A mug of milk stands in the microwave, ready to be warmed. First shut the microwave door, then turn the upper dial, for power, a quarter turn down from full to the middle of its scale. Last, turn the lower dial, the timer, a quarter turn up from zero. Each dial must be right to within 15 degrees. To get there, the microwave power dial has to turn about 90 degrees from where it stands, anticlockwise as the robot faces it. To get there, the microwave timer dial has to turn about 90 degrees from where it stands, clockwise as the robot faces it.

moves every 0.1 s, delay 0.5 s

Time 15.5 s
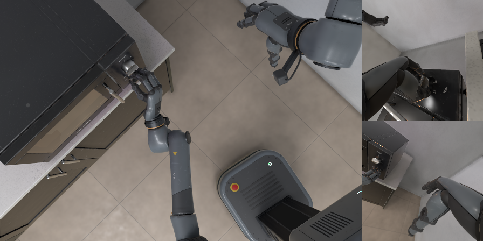C585 R542672313501600500445501584096t517487622i529606624m506607625r482607621e638656304 L461735307429500570447566446029t517476623i526430625m506431624r486436621e506727176

L512499488t500501499i500497500m500497500r500496500
L518500482t500507499i501493500m500492500r499489500
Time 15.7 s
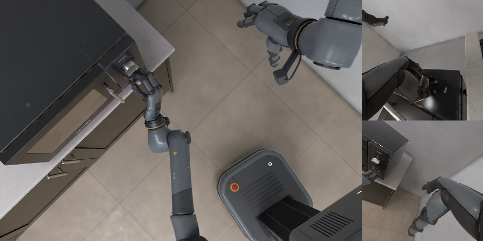C585 R542672313501600500445501584096t517487622i529606624m506607625r482607621e638656304 L461735307429500570447566447030t517477623i526430625m506431624r486436621e506727175

L522500477t500512500i501488500m500487500r499485500e507506472
L525500474t500515501i502484500m500483501r498480500e509505469
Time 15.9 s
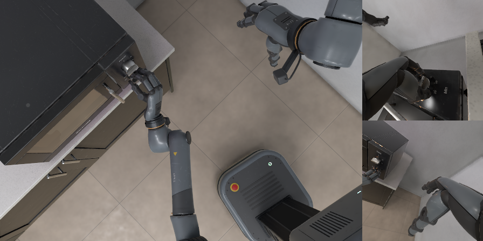C585 R542672313501600500445501584096t517487622i529606624m506607625r482607621e638656304 L462735307429500570447566447033t517480624i526429625m506430624r486436621e506727175

L525499474t500515501i501484500m500484500r499484500e511505471
L521500479t500510500i501491500m500490500r499487500e510504476
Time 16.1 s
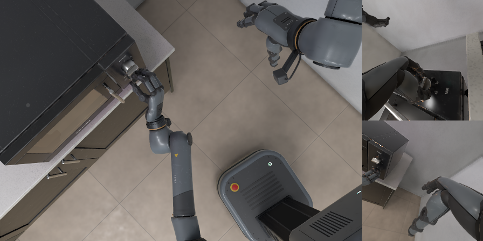C585 R542672313501600500445501584096t517487622i529606624m506607625r482607621e638656304 L464735305429500570447566447035t517480623i526428625m506429624r486434621e506728174

L517500484
L512500488m500499500
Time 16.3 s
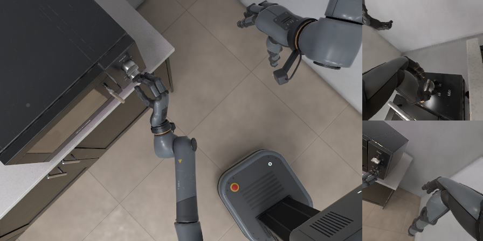C585 R542672313501600500445501584096t517487622i529606624m506607625r482607621e638656304 L468735301429500570447566446042t517483623i526424625m506425624r485428621e508729169

L508500491
L504500495
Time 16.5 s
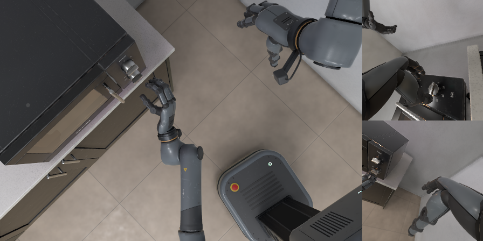C585 R542672313501600500445501584096t517487622i529606624m506607625r482607621e638656304 L473735295429500570447566446062t517492624i527414625m506414625r484416622e510731162

hold
hold
